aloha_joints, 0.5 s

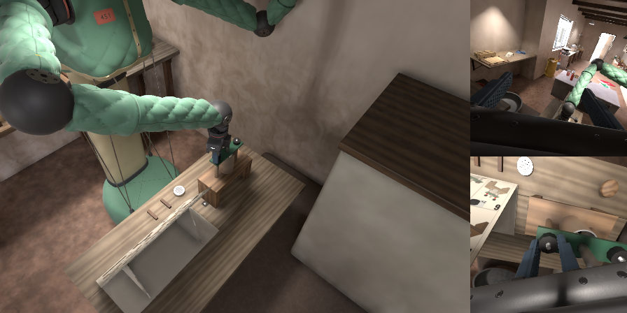R joints 99 27 -124 112 -94 59 -119, 656 -41 250, -1 0 -100, -39 92 0, 28. L joints 47 44 9 108 -70 78 -20, 702 409 856, 41 -91 -7, -91 -42 -1, 110. Torso joints 876. Camera 1096 -593 1084, -35 54 -76, 79 60 6
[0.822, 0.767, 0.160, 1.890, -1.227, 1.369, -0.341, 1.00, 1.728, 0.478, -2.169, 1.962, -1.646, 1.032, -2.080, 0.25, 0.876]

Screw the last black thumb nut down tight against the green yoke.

[0.830, 0.768, 0.157, 1.886, -1.226, 1.371, -0.338, 1.00, 1.713, 0.488, -2.144, 1.962, -1.653, 1.057, -1.027, 0.16, 0.873]
